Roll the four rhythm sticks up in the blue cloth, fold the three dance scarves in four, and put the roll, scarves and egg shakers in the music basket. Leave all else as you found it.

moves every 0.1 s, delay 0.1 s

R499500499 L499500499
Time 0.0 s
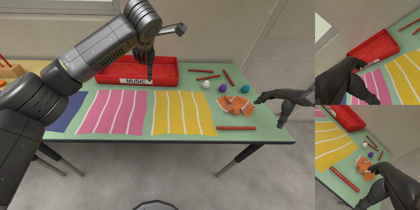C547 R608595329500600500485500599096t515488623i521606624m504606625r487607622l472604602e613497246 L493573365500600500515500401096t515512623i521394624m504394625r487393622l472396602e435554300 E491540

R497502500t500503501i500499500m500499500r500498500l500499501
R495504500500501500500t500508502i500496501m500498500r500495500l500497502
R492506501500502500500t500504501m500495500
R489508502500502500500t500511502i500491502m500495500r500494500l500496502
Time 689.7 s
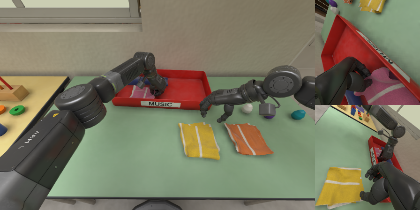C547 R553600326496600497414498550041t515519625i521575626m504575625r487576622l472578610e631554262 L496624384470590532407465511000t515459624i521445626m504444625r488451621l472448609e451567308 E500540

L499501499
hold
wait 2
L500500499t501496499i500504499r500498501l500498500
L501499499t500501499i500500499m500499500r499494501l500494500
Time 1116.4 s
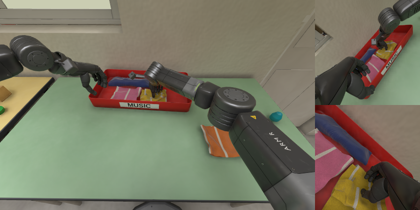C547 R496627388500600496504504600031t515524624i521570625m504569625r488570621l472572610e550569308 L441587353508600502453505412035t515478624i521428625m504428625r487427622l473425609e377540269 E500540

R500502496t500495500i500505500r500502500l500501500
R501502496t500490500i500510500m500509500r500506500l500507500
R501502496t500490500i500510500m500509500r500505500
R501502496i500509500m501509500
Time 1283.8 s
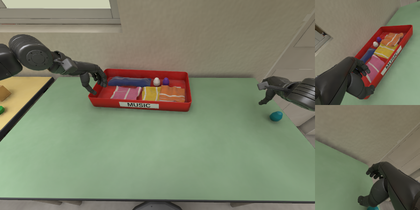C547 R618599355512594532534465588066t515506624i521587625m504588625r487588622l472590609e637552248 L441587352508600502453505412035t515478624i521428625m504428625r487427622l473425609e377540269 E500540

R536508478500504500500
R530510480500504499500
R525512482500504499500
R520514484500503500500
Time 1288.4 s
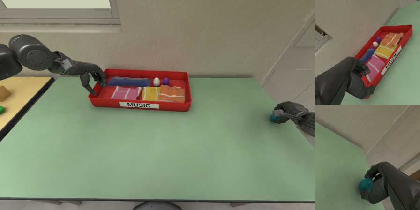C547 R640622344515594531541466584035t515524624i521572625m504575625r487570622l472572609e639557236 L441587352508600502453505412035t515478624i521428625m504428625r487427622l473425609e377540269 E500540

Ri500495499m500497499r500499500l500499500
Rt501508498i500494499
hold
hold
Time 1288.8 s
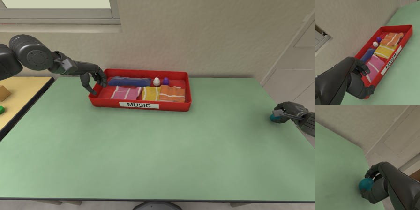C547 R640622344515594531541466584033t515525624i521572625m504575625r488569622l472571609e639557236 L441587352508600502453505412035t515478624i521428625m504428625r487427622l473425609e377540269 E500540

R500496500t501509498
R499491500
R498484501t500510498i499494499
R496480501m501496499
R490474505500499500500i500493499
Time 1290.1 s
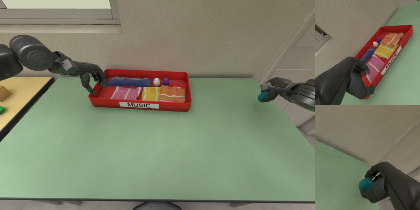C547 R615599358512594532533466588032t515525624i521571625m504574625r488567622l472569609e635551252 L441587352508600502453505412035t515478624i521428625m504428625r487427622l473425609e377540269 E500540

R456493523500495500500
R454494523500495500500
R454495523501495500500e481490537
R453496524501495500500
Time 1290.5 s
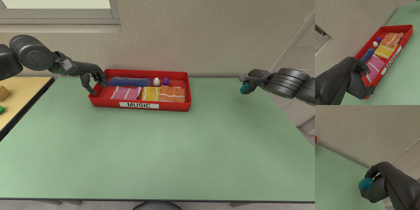C547 R599597366510594532527466590032t516526624i521571625m504574625r488567622l472569609e631549262 L441587352508600502453505412035t515478624i521428625m504428625r487427622l473425609e377540269 E500540

R455497524500495500500
R454499523500495500500
R455499523501496500500
R453500523501496500500e470496534
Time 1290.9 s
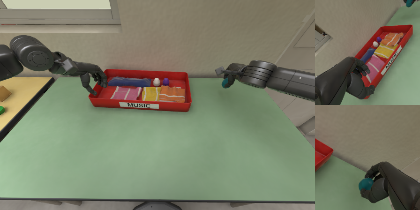C547 R581596376508594533521466592032t516526624i521571625m504574625r488567622l472569609e622546277 L441587353508600502453505412035t515478624i521428625m504428625r487427622l473425609e377540269 E500540

R450501524500495500500e466494534
R448501524500495500500
R446501525500496500500
R447503524501496500500
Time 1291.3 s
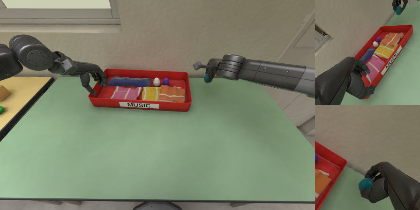C547 R558596387505594533515466593032t516526624i521571625m504574625r488567622l472569609e605545294 L441587352508600502453505412035t515478624i521428625m504428625r487427622l473425609e377540269 E500540

R450504523501496500500e458502526
R455504522501495500500
R459504521501495500500
R468506519500496500500
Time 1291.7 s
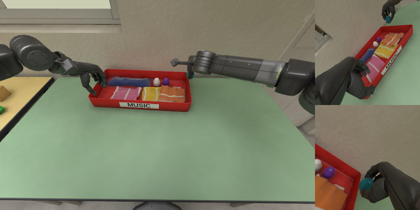C547 R540597396504594534510466594032t516526624i521571625m504574625r488567622l472569609e592546301 L441587352508600502453505412035t515478624i521428625m504428625r487427622l473425609e377540269 E500540

R476507517500497500500
R482514516501497500500
R486521514t500513497i500492499
R491527511e481515506
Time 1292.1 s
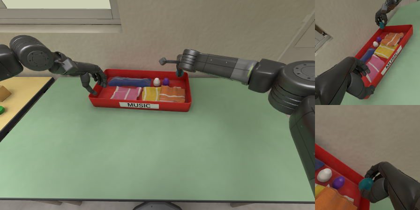C547 R529601404502594534505466594032t516526624i521571625m504574625r488567622l472569609e580550306 L441587352508600502453505412035t515478624i521428625m504428625r487427622l473425609e377540269 E500540

R495527509501499500500
R498524505
R500521502
R501518501
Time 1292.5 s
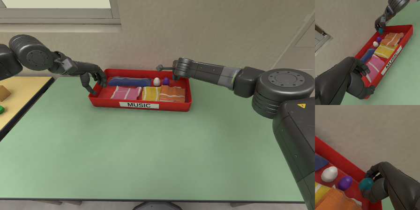C547 R526611407502594534503466594032t515526624i521571626m504575625r488567622l472569609e574556308 L441587352508600502453505412035t515478624i521428625m504428625r487427622l473425609e377540269 E500540

R500516500
R500512500
R500509499
hold
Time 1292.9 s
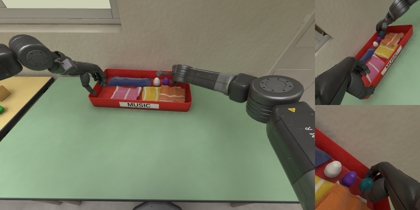C547 R526617408502594535503465594032t515526624i521571626m504575625r488567622l472569609e572560308 L441587352508600502453505412035t515478624i521428625m504428625r487427622l473425609e377540269 E500540

hold
hold
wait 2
R502500499t502514496
hold
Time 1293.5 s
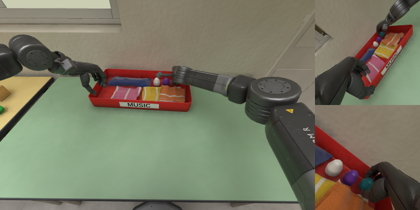C547 R526619408502594535504465594032t515526624i521571626m504575625r488567622l472569609e572561308 L441587352508600502453505412035t515478624i521428625m504428625r487427622l473425609e377540269 E500540

hold
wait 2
R500502499
R500504499499500501500
R500506499
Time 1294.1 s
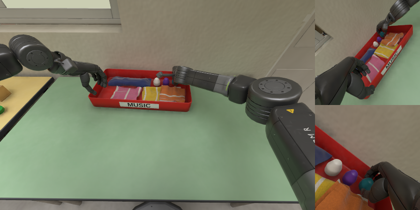C547 R526619408502594535504465594032t515526624i522571626m504575625r488567622l472569609e572561308 L441587352508600502453505412035t515478624i521428625m504428625r487427622l473425609e377540269 E500540

R500506499
R500507498500499500500
R500506499
R501504499
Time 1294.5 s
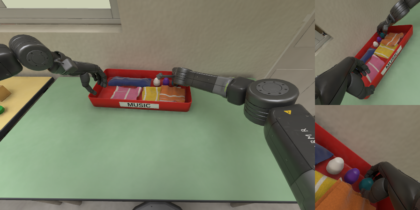C547 R526621408501594534503466594032t515526624i522571626m504575625r488567622l472569609e572563308 L441587352508600502453505412035t515478624i521428625m504428625r487427622l473425609e377540269 E500540

R501500499
hold
hold
hold
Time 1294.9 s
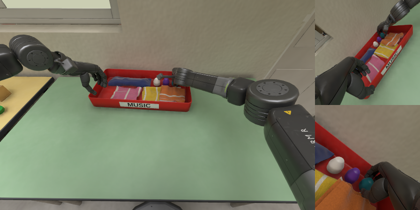C547 R526621408501594534503466594032t516526624i522572626m504575625r488567622l472569609e572563308 L441587352508600502453505412035t515478624i521428625m504428625r487427622l473425609e377540269 E500540

R500500499
hold
Rt500506499i500495499m500497500
R501500499t501500500i500500501m500499500
Rt500499500i500501500m500501500r500501500l500501500
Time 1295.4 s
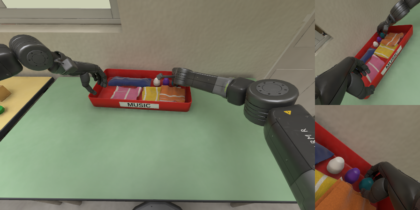C547 R526621408501594534503466594032t516526624i522572626m504575625r488567622l472569609e572563308 L441587352508600502453505412035t515478624i521428625m504428625r487427622l473425609e377540269 E500540

Rt500499500i500502500m500502500r500502500l500502500
Rt500499500
Rl500502500
Rt500494500i500505500m500505500r500506500l500506500
R501499498t499493500i499504500m500503500r500510500l500509500
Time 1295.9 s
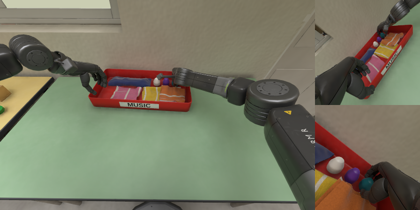C547 R526621408501594534503466594037t516524624i522574626m504577625r488569622l472571609e572563308 L441587352508600502453505412035t515478624i521428625m504428625r487427622l473425609e377540269 E500540

R501498497t499493500m500501500
R500497498m500498500r500505500
R500498499m500497500r500501500
Rm500498500
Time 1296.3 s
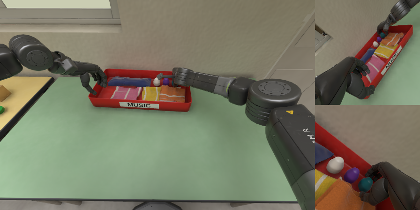C547 R526620407501594534503466594047t515517624i521578626m504579625r487578622l472580609e573562308 L441587352508600502453505412035t515478624i521428625m504428625r487427622l473425609e377540269 E500540

hold
hold
R500497499
R500494499t500499501m500501500l501501500
R500489499
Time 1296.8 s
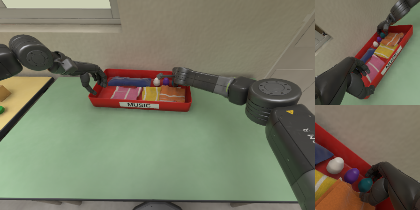C547 R526620407501594534503466594046t515516624i521578626m504578625r487578622l472580609e573562308 L441587352508600502453505412035t515478624i521428625m504428625r487427622l473425609e377540269 E500540

R501486498t500498500i500501500m500502500r500502500l500502500
R501481497
R501477497t500498500i500502500m500502500l500502500
R501473495t500498500r500502500
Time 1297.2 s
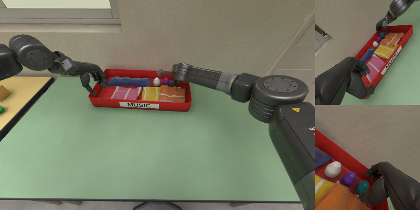C547 R526614407501594534503466594049t515515624i521579626m504579625r487580622l472582609e575559308 L441587352508600502453505412035t515478624i521428625m504428625r487427622l473425609e377540269 E500540

R504471492498501500500t500498500i500502500m500502500l500502500e508478498
R511471483495501500500t500498500i500503500m500502500r500503500l500502500
R519471474492502500500m500502500l500502500
R524478469490502501500t500497500i500503500m500502500r500502500l500502500
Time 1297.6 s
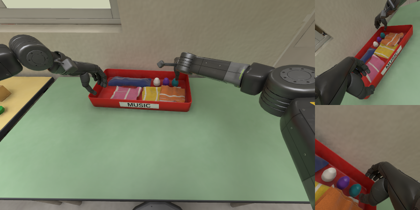C547 R528603403501595531504469595053t515513625i521581626m504581625r487582622l472584609e579551307 L441587352508600502453505412035t515478624i521428625m504428625r487427622l473425609e377540269 E500540

R527485469490502501500m500502500r500502500l500502500
R530491470490503501500m500502500l500502500
R532493472491503501500t500498500i500502500m500502500r500502500l500502500
R533495473491502501500e529491483
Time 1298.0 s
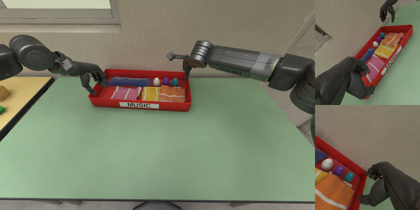C547 R538596391501598519507481598058t515510625i521583626m504584625r487584622l472587609e592545301 L441587352508600502453505412035t515478624i521428625m504428625r487427622l473425609e377540269 E500540

R532497476492502500500e525492484
R528498480493502500500m500501500r500501500e520493486
R521499486495501500500
R512500492497500500500
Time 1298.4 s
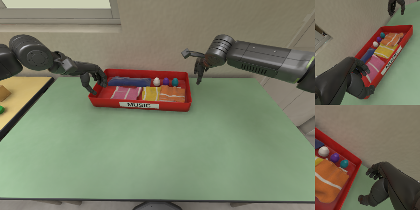C547 R552594381501600508511492599061t515509625i521585626m504585625r487586622l472588609e603542294 L441587352508600502453505412035t515478624i521428625m504428625r487427622l473425609e377540269 E500540

hold
hold
hold
R496500498499500500500t500501500i500499500m500498500r500498500l500498500
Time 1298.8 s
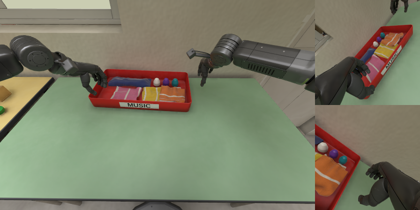C547 R554595380501600506511494599061t515509625i521585626m504585625r487586622l472588609e604542294 L441587353508600502453505412035t515478624i521428625m504428625r487427622l473425609e377540269 E500540

R492501497t501503500i500500499m500499500r500495500l500495500
R487501496498499501500t501506500i500499500m500498500
R484502495498498501500t500504500i500497500m500496500l500496500
R482502495497498500500t500504500i500495500m500495500r500496500l500496500
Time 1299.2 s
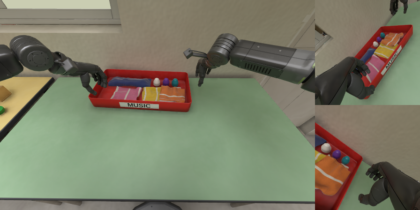C547 R550595379500600503510497599057t515512625i521584625m504584625r487582622l472583609e603542295 L441587353508600502453505412035t515478624i521428625m504428625r487427622l473425609e377540269 E500540

R482504494497499500500t500504500i500493500m500495500r500495500l500495500
R482504494497499500500m500495500r500495500l500495500
R484505494497498500500t500506500i500495500m500495500r500495500l500495500
R484505494497498501500t500504500i500495500m500495500r500495500l500495500
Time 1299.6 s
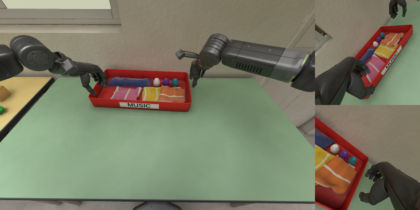C547 R542596376500600499507501600045t515517625i521577626m504577625r487576622l472577609e598542298 L441587353508600502453505412035t515478624i521428625m504428625r487427622l473425609e377540269 E500540

R484507494497498501500t500506500i500494500m500493500r500495500l500495500
R484509494497499500500i500494500r500495500l500495500
R484511493497499500500t500506500i500494500m500493500r500495500l500495500e489499506
R484515493497498500500i500494500m500495500r500494500l500495500e491503505
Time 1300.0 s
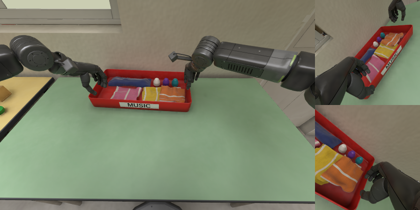C547 R536599374500600495506505600033t515522625i521571626m504570625r487570622l472571609e595543299 L441587353508600502453505412035t515478624i521428625m504428625r487427622l473425609e377540269 E500540

R484518493497498500500t499507500i500494500m500495500r500494500l501495500e490506506
R487520494497498500500i500494500m500495500r500494500l501495500e492509505
R490522494t500507500i500494500m500495500r500494500l500495500e493510505
R494523496499499501500i500494500m500495500r500494500l500495500e495510504
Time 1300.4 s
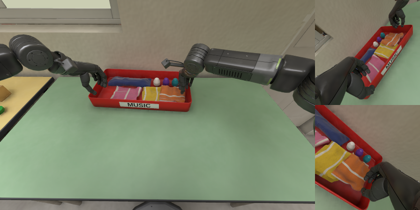C547 R530607371500600490503510600018t515530625i521562626m504563625r487562622l473564609e591546302 L441587352508600502453505412035t515478624i521428625m504428625r487427622l473425609e377540269 E500540

R496524496499499501500t500505500i500494500m500495500r500494500l500495500
R499524498t500505500i500495500m500495500l500496500
R499525498500499500500t500505500m500495500l500497500
R500522499500499500500t500505499i500497499m500498499l500498500
